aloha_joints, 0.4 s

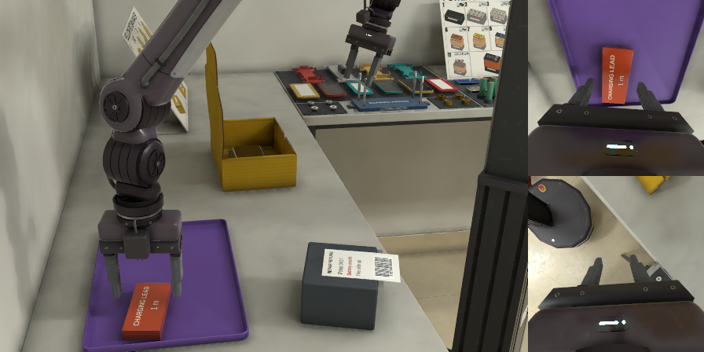R joints 46 76 -85 116 -42 -15 22, 354 -254 160, 15 27 -95, 98 4 17, 49. L joints 29 78 -85 65 -35 11 26, 262 615 53, 0 0 -100, -82 -57 1, 78. Torso joints 931. Base. Camera -322 1165 594, 51 -75 -42, -83 -56 0
[0.508, 1.370, -1.479, 1.136, -0.612, 0.185, 0.453, 0.71, 0.799, 1.335, -1.486, 2.019, -0.724, -0.259, 0.388, 0.45, 0.931, 0.000, 0.000, 0.000]

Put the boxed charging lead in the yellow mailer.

[0.487, 1.254, -1.509, 0.991, -0.558, 0.212, 0.447, 0.71, 0.798, 1.335, -1.487, 2.019, -0.722, -0.260, 0.387, 0.45, 0.931, 0.000, 0.000, 0.000]
